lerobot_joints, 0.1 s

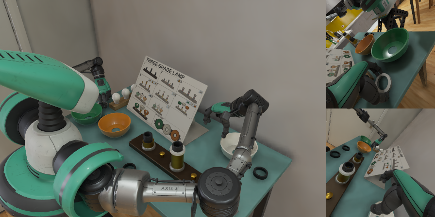R joints 107 60 -87 82 131 -76 -59, 539 -232 194, 2 14 -99, 16 98 14, 72, tips 15 3 124, 24 90 126, 6 90 125, -10 40 66, -21 39 59. L joints 79 61 -70 52 112 -106 -119, 476 459 14, 0 0 -100, 38 92 0, 53, tips 15 -12 124, 24 -81 125, 6 -81 125, -10 -40 63, -21 -39 56. Torso joints 225. Base. Camera -140 -652 823, 57 59 -57, 71 -70 -1
{"right_j1.pos": 107.1, "right_j2.pos": 59.7, "right_j3.pos": -87.1, "right_j4.pos": 81.5, "right_j5.pos": 131.2, "right_j6.pos": -76.5, "right_j7.pos": -59.2, "right_grip.pos": 75, "right_thumb_x.pos": 14.8, "right_thumb_y.pos": 2.9, "right_thumb_z.pos": 124.4, "right_index_x.pos": 24.1, "right_index_y.pos": 89.9, "right_index_z.pos": 125.7, "right_middle_x.pos": 6.4, "right_middle_y.pos": 90.1, "right_middle_z.pos": 125.0, "right_ring_x.pos": -9.9, "right_ring_y.pos": 40.4, "right_ring_z.pos": 65.7, "right_little_x.pos": -21.0, "right_little_y.pos": 39.5, "right_little_z.pos": 59.4, "left_j1.pos": 78.9, "left_j2.pos": 60.7, "left_j3.pos": -70.1, "left_j4.pos": 52.0, "left_j5.pos": 112.5, "left_j6.pos": -105.9, "left_j7.pos": -119.1, "left_grip.pos": 56, "left_thumb_x.pos": 15.2, "left_thumb_y.pos": -12.3, "left_thumb_z.pos": 124.2, "left_index_x.pos": 23.8, "left_index_y.pos": -80.7, "left_index_z.pos": 124.9, "left_middle_x.pos": 6.3, "left_middle_y.pos": -80.8, "left_middle_z.pos": 124.7, "left_ring_x.pos": -9.8, "left_ring_y.pos": -40.3, "left_ring_z.pos": 63.1, "left_little_x.pos": -20.8, "left_little_y.pos": -38.9, "left_little_z.pos": 56.3, "t1.pos": 224.9, "forward.pos": 0.0, "left.pos": 0.0, "turn_left.pos": 0.0}

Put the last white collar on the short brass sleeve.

{"right_j1.pos": 107.2, "right_j2.pos": 59.7, "right_j3.pos": -87.1, "right_j4.pos": 81.6, "right_j5.pos": 131.2, "right_j6.pos": -76.5, "right_j7.pos": -59.2, "right_grip.pos": 75, "right_thumb_x.pos": 14.9, "right_thumb_y.pos": 2.9, "right_thumb_z.pos": 124.4, "right_index_x.pos": 24.1, "right_index_y.pos": 90.1, "right_index_z.pos": 125.7, "right_middle_x.pos": 6.3, "right_middle_y.pos": 90.5, "right_middle_z.pos": 125.0, "right_ring_x.pos": -9.9, "right_ring_y.pos": 40.0, "right_ring_z.pos": 65.2, "right_little_x.pos": -20.7, "right_little_y.pos": 39.4, "right_little_z.pos": 59.4, "left_j1.pos": 79.7, "left_j2.pos": 61.0, "left_j3.pos": -69.7, "left_j4.pos": 52.5, "left_j5.pos": 112.4, "left_j6.pos": -106.7, "left_j7.pos": -118.3, "left_grip.pos": 41, "left_thumb_x.pos": 15.7, "left_thumb_y.pos": -20.7, "left_thumb_z.pos": 123.5, "left_index_x.pos": 23.4, "left_index_y.pos": -74.7, "left_index_z.pos": 124.4, "left_middle_x.pos": 6.3, "left_middle_y.pos": -76.6, "left_middle_z.pos": 124.1, "left_ring_x.pos": -9.8, "left_ring_y.pos": -40.3, "left_ring_z.pos": 60.8, "left_little_x.pos": -20.0, "left_little_y.pos": -39.9, "left_little_z.pos": 53.9, "t1.pos": 224.9, "forward.pos": 0.0, "left.pos": 0.1, "turn_left.pos": 0.0}
